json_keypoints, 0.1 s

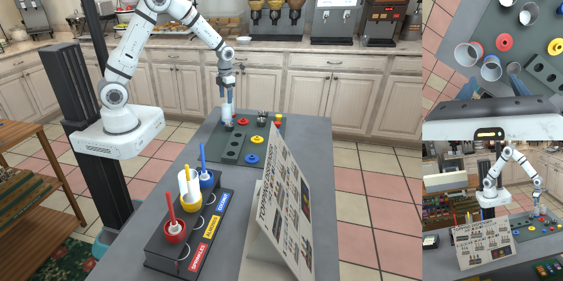R 432 353 151, -1 0 -100, 69 -72 -1, 74. Base. Camera 799 -819 690, -31 78 -54, 94 33 -6
{"arm": {"points": [433.6, 353.2, 270.9, 399.8, 387.2, 151.2, 464.7, 318.9, 150.6]}, "base": [0.0, 0.0, 0.000]}

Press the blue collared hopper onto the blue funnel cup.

{"arm": {"points": [433.1, 353.1, 266.0, 399.9, 387.5, 146.3, 465.0, 319.4, 145.8]}, "base": [0.1, 0.0, 0.000]}
